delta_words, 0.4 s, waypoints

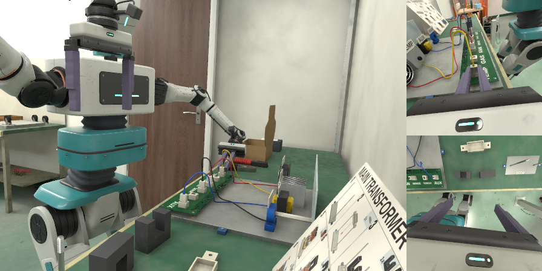R -224 33 629, 0 100 0, -53 0 -85, 128. L 102 316 1196, -34 43 -84, -93 0 38, 20. Base. Camera 364, 1 15 99, 100 -4 0

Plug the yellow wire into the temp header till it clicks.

R right 0 L right 0 tipaway 0 open 12 B500500500
